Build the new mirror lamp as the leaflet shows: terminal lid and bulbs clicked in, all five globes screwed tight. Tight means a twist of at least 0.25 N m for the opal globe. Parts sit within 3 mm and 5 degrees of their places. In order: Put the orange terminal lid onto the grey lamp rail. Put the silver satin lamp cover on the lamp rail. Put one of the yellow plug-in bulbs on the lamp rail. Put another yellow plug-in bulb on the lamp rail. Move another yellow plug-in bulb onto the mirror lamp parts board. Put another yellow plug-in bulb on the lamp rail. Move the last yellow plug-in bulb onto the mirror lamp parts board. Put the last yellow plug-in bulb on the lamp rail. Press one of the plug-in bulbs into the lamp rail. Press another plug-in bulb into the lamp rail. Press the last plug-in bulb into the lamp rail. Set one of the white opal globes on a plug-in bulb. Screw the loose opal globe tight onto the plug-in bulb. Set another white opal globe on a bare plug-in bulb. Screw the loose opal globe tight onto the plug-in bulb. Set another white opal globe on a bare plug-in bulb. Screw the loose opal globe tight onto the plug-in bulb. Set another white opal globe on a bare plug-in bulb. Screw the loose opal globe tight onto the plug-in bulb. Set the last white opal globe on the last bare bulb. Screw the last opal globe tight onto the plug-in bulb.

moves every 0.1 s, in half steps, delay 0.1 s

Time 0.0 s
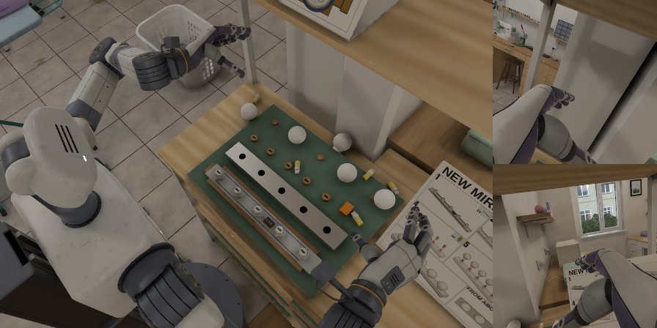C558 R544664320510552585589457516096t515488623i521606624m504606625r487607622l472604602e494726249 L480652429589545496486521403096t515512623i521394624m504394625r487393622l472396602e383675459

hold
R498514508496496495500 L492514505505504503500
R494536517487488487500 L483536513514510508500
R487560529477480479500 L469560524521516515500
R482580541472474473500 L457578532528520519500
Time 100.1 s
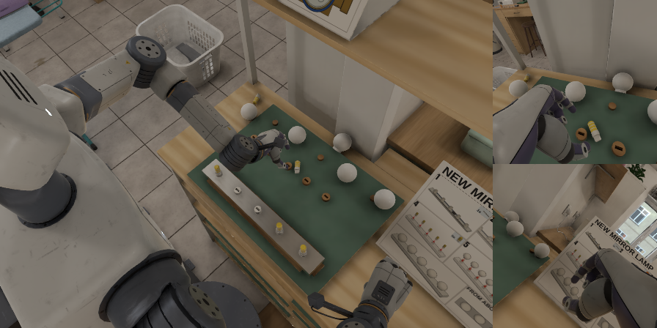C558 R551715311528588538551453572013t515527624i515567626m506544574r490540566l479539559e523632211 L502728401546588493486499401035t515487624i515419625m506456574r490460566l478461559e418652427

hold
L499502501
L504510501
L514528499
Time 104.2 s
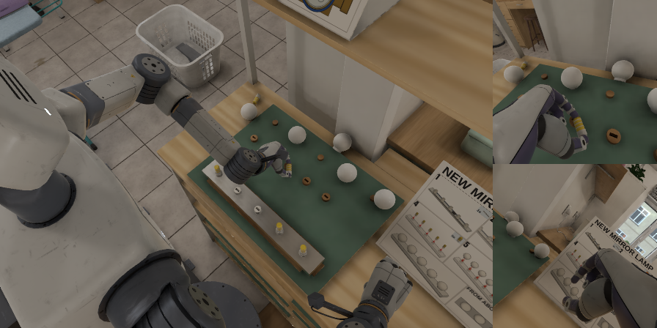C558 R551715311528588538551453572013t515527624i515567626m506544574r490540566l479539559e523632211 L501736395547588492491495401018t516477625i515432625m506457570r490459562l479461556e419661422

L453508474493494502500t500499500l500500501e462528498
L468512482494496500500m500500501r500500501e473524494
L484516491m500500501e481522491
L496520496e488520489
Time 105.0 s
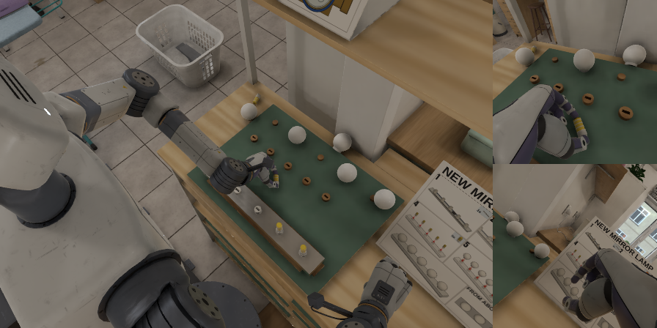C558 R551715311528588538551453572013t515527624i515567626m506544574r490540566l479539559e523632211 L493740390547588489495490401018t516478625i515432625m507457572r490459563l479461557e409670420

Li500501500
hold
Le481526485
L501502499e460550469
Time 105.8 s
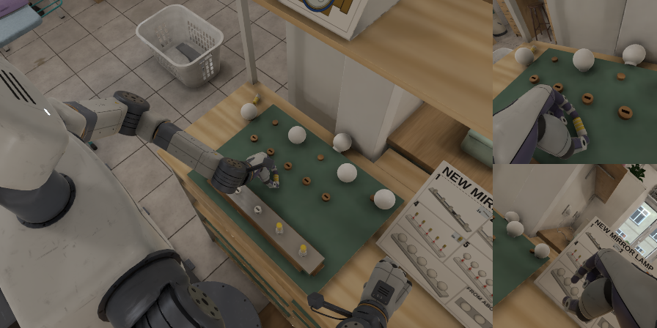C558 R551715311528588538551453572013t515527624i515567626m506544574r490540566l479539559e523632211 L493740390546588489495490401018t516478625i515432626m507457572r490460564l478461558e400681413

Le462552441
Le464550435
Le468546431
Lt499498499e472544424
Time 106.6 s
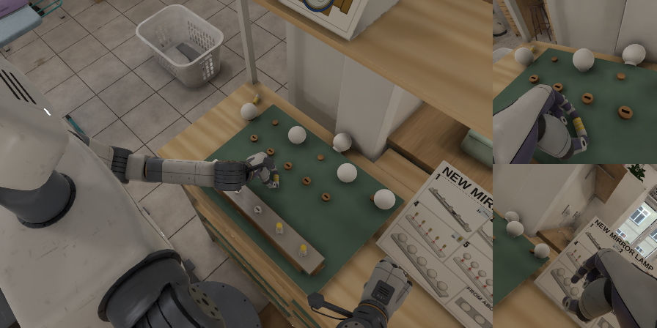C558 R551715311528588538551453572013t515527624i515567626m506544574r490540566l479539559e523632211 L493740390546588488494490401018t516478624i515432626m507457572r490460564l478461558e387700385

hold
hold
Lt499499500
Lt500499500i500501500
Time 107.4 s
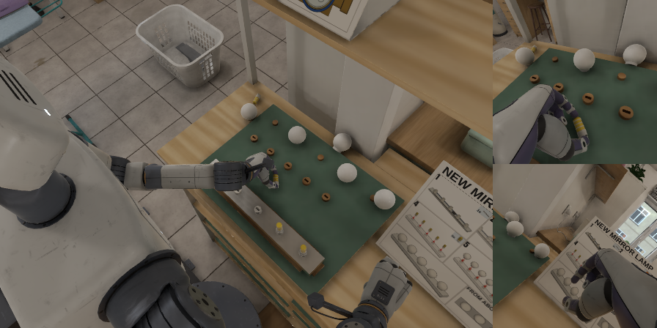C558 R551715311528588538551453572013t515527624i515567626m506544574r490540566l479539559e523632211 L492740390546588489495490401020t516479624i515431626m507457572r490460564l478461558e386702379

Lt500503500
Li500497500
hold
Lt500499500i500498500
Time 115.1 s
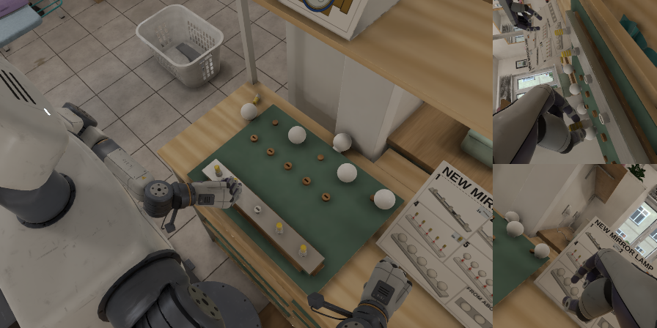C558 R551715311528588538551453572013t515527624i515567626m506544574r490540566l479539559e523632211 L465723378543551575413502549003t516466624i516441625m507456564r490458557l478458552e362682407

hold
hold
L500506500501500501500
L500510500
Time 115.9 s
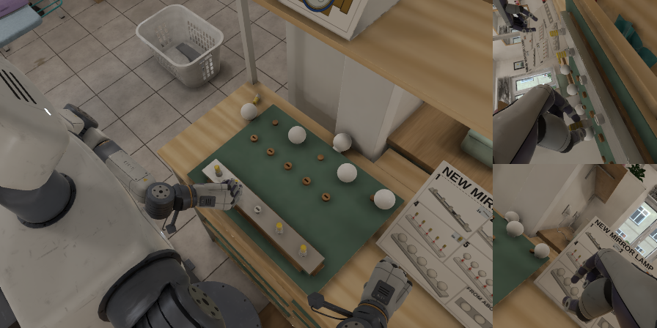C558 R551715311528588538551453572013t515527624i515567626m506544574r490540566l479539559e523632211 L465726378542551575413500549003t516466624i516440625m506456565r490458558l478459553e363683407

L500508500
L500506500
L500504500
L500504500
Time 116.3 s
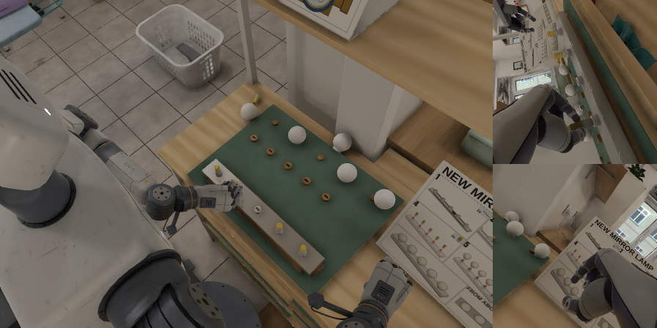C558 R551715311528588538551453572013t515527624i515567626m506544574r490540566l479539559e523632211 L465727378542551575413500549003t516466624i516440625m506456565r490458558l478459553e363683406

L500504500
L500506500i500506498l500500501
L500506500
L501506501
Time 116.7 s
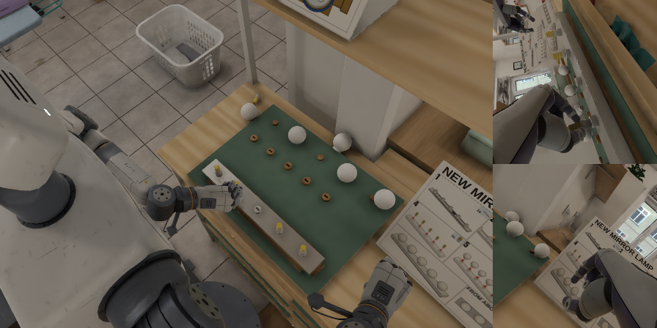C558 R551715311528588538551453572013t515527624i515567626m506544574r490540566l479539559e523632211 L465728378542551575413500549002t516465624i516441625m506456565r490458558l478459553e363684406

L500500500t501494498i501507498l501500499
Lt502493498m500499499r500499499l501499499
Lm500499498r500499498l500499498
hold
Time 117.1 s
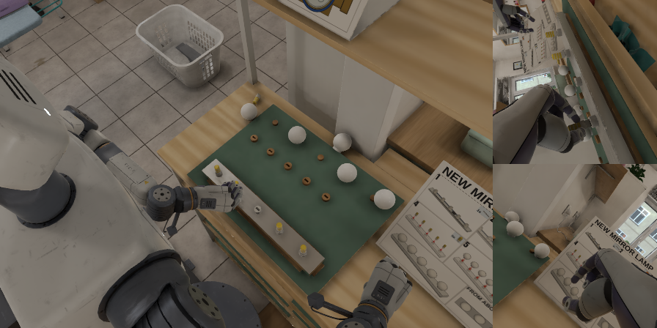C558 R551715311528588538551453572013t515527624i515567626m506544574r490540566l479539559e523632211 L465728378542551575413500549002t516465624i516441625m506456565r490458558l478459553e363684406

hold
hold
L503498500501494501500t501496499i501504499
L503496500501486501500m500500501r500500501l501500501
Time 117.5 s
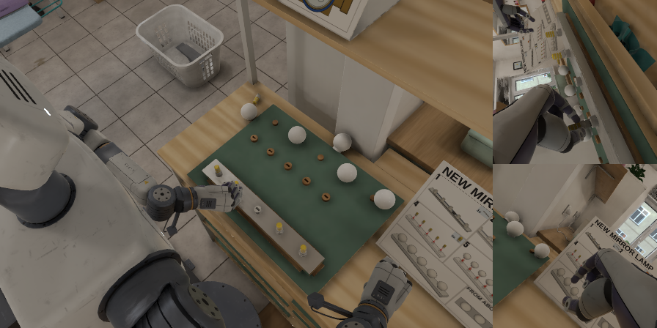C558 R551715311528588538551453572013t515527624i515567626m506544574r490540566l479539559e523632211 L465728378542551575413500549002t516465624i516442625m506455563r490457557l478458551e363684406

L503496497501480501500m500501502r500501501
L504498496501476501500l501501501
L503498497500484500500
hold
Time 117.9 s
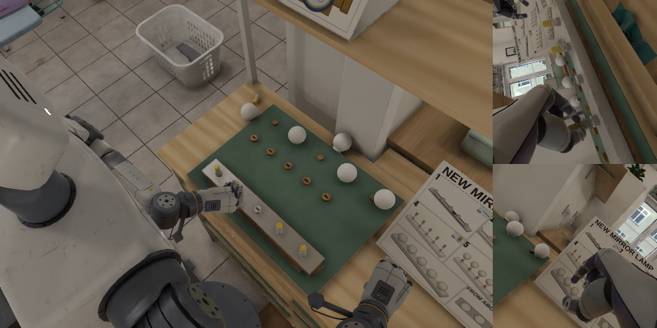C558 R551715311528588538551453572013t515527624i515567626m506544574r490540566l479539559e523632211 L466728377530551581407499535002t517465624i516441625m506456565r490458558l478459552e365689401

hold
hold
hold
L501502499
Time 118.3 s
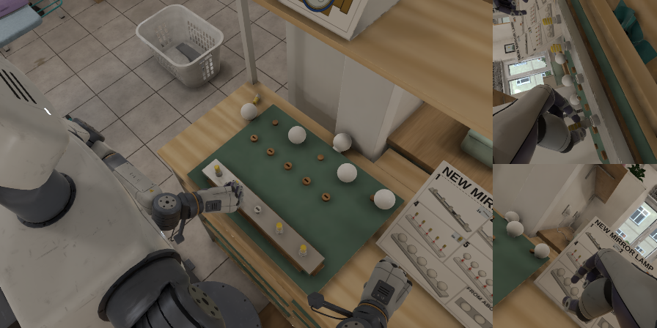C558 R551715311528588538551453572013t515527624i515567626m506544574r490540566l479539559e523632211 L465728377529551581406499535002t517465624i516441625m506456565r490458558l479459552e366689399

L501504499
L500504500
L500504500
L500504500
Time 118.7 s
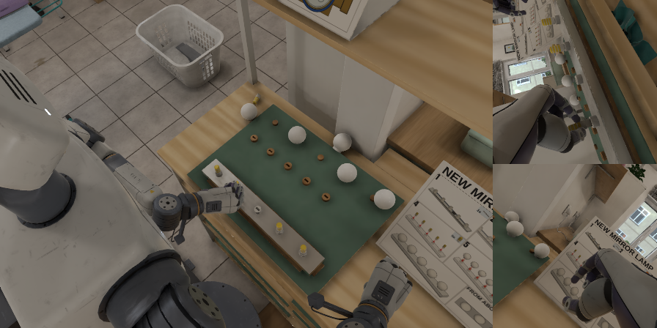C558 R551715311528588538551453572013t515527624i515567626m506544574r490540566l479539559e523632211 L465728377530551581406499535002t517465624i516441625m506456565r490458558l479459552e366690399

L500504500
L500504500
L500506500
L500508500
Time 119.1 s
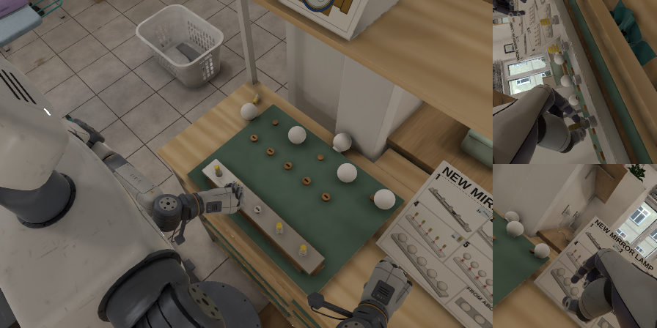C558 R551715311528588538551453572013t515527624i515567626m506544574r490540566l479539559e523632211 L465729377529551581406499535002t516465624i516441625m506456565r490458558l479459552e366690399

L500506500
L500504500
hold
hold
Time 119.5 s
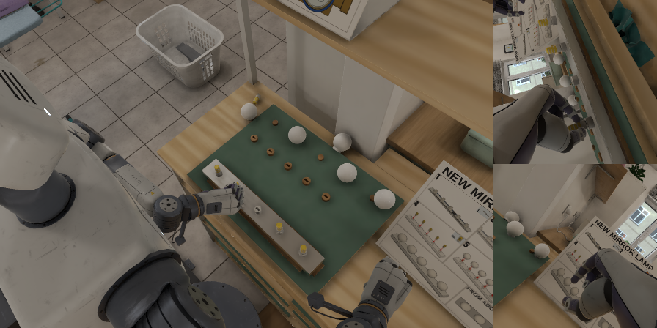C558 R551715311528588538551453572013t515527624i515567626m506544574r490540566l479539559e523632211 L465730377529551581406499535002t517466624i516441625m506456565r490458558l479459552e366690399

hold
Lt500498499i500503499
Lt500499500i500500501
Lt500502500i500498500
Lt500504500i500496500
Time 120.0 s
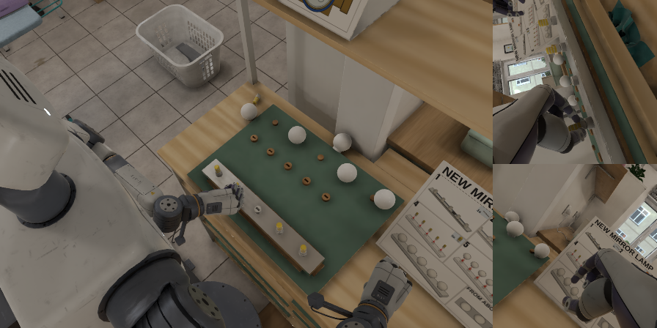C558 R551715311528588538551453572013t515527624i515567626m506544574r490540566l479539559e523632211 L465730377530551581406499535003t516466624i516441625m506456565r490458558l479459552e366690399

Lt500507500i500494499m500500502r500500502l500500502
Lt499506500i499494500m500502504r500501505l501502503
Lm500502504r500500504l500501505
Lt499501500m500502504r500500503
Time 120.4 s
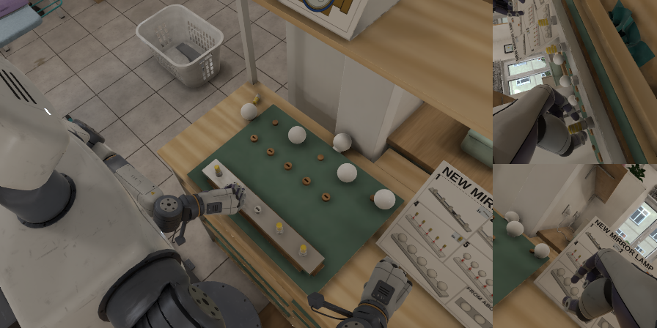C558 R551715311528588538551453572013t515527624i515567626m506544574r490540566l479539559e523632211 L465730377530551581406499535011t516472624i516435625m506457567r490458560l478460554e366690399

Lm500500502r500500502l500500503
Lm500500502r500500502
L500494500m500500502r500500502l501500502
L500482500m500500502
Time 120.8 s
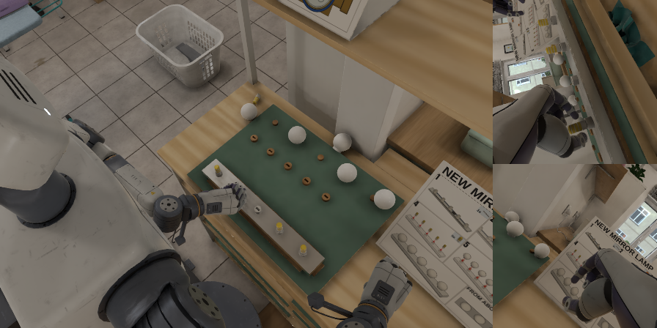C558 R551715311528588538551453572013t515527624i515567626m506544574r490540566l479539559e523632211 L465730377530551581406499535013t515473624i516433625m506458571r490459564l478461558e366690399

L500468508499500501500m500499502r500501501
L504458522493498502500r500501501
L508462551486496504500e501468544
L514472583478496507500m500499501
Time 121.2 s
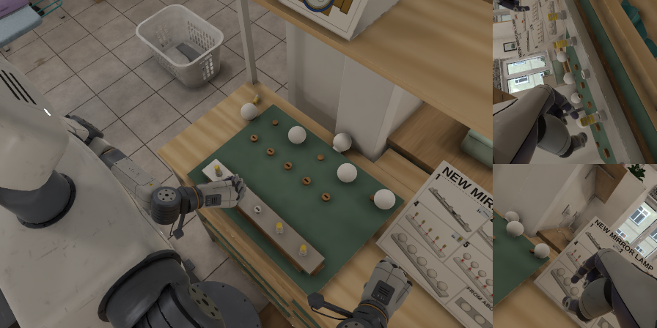C558 R551715311528588538551453572013t515527624i515567626m506544574r490540566l479539559e523632211 L466723380528554579406499534013t515473624i516433625m506458573r490459565l479461560e366688401

L518482605474496508500m500499501
L518492614474496508500
L518498614476496505500
L518502614479496505500
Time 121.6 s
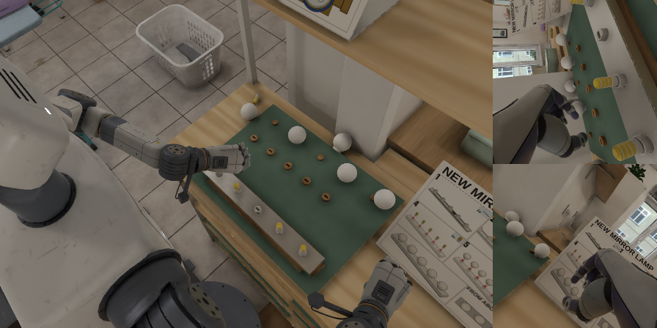C558 R551715311528588538551453572013t515527624i515567626m506544574r490540566l479539559e523632211 L469721402523568569405499531013t515473624i516433625m506457574r490459566l479461560e364676414

L517506612482496505500
L518506614482496505500
L518508614479498505500e512446538
L518508614480498504500e519448536
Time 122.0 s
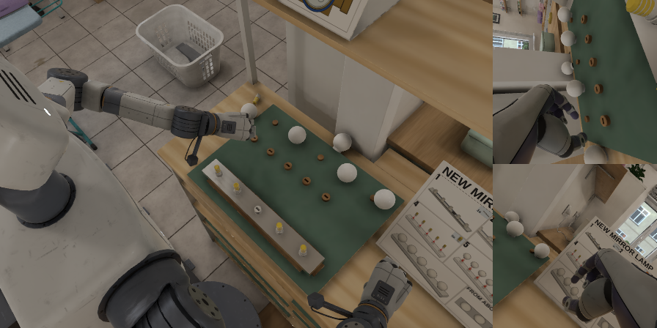C558 R551715311528588538551453572013t515527624i515567626m506544574r490540566l479539559e523632211 L473723425518578560404500529013t515473624i516433625m506457574r490459566l479461560e364665423

L516512614480496504500
L515516611479496505500
L516518604479496505500
L516520595479496505500
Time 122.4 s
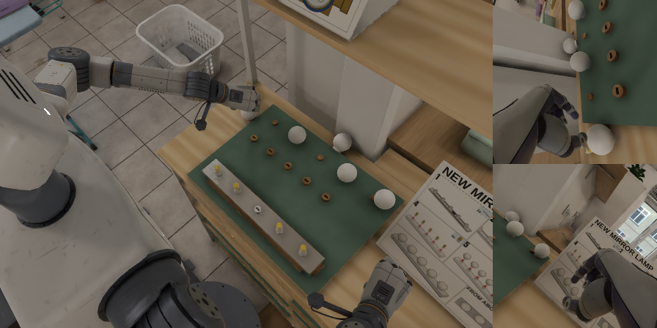C558 R551715311528588538551453572013t515527624i515567626m506544574r490540566l479539559e523632211 L476725446514586550404500527013t515473624i516433625m506457574r490459566l479461560e370655430

L514520586481496507500e553480516
L512516567485498505500e541500505
L508516548487498502500
L503508524
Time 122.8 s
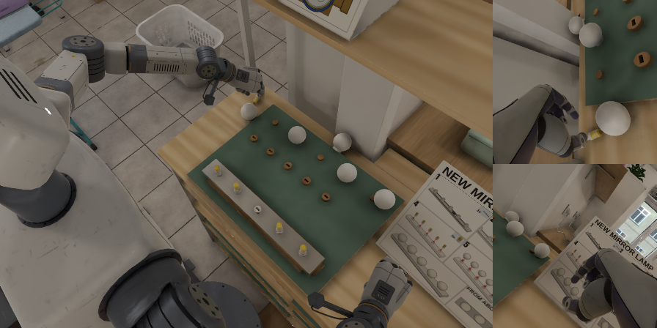C558 R551715311528588538551453572013t515527624i515567626m506544574r490540566l479539559e523632211 L480730465509592537403500524013t515473624i516433625m506457574r490459566l479461560e380651434

hold
L501500499
hold
L500502500500504500500
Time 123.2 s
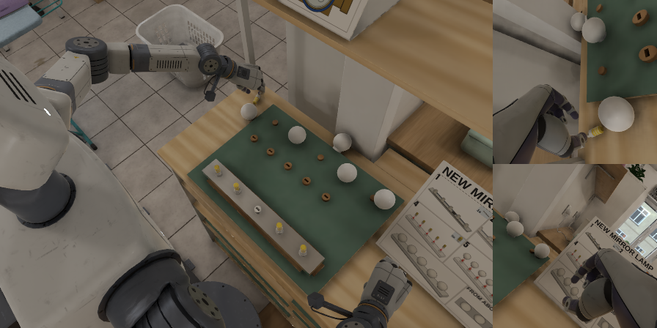C558 R551715311528588538551453572013t515527624i515567626m506544574r490540566l479539559e523632211 L480730467509593536403500524013t515473624i516433625m506457574r490459566l479461560e382651433

L496506502500514500500
L495514506500522500500
L495522509500528500500
L496530510500526500500
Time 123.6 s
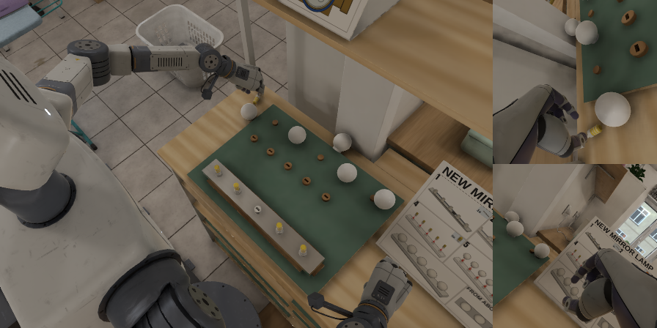C558 R551715311528588538551453572013t515527624i515567626m506544574r490540566l479539559e523632211 L479733468513593534406500534013t515473624i516433625m506457574r490459566l479461560e383653433

L502538513500516500500
L506540514
L508536512
L505528510
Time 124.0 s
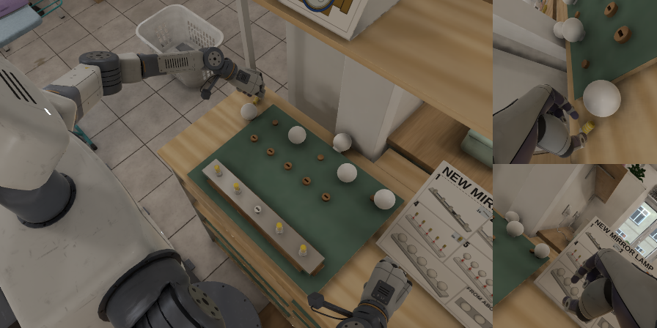C558 R551715311528588538551453572013t515527624i515567626m506544574r490540566l479539559e523632211 L480740471516593533410500544013t515473624i516433625m506457574r490459566l479461560e388660430

L503524508
L503520508
L502512504
hold
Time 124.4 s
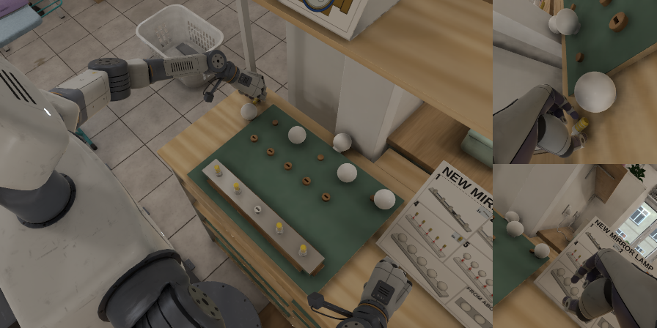C558 R551715311528588538551453572013t515527624i515567626m506544574r490540566l479539559e523632211 L481745472516593533410500543013t515473624i516433625m506457574r490459566l479461560e393664428

Lt500499500
L500502500t500490500i500510500
Lt500496499i500503499
Lt501492498i501508498m500500497r500500497l500500497
Lt501491498i501508498
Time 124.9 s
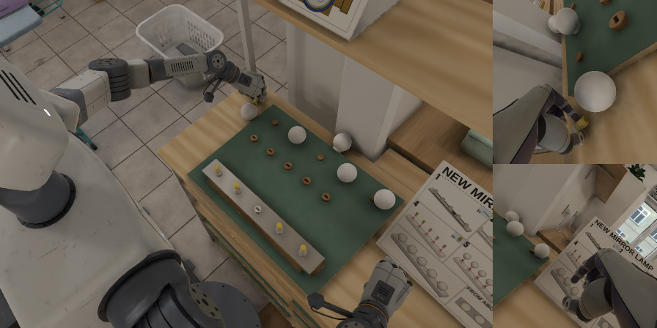C558 R551715311528588538551453572013t515527624i515567626m506544574r490540566l479539559e523632211 L481745472516593533410500543005t515467624i515438625m506457574r490459566l479461560e393664427

L500492500m500500497r500500497l501500497
L500476500t500495500i500504500m500500497r500500497l501499498
L500464500m500500497l501499498e485474516
L500460500m500500497r500500497l500500498
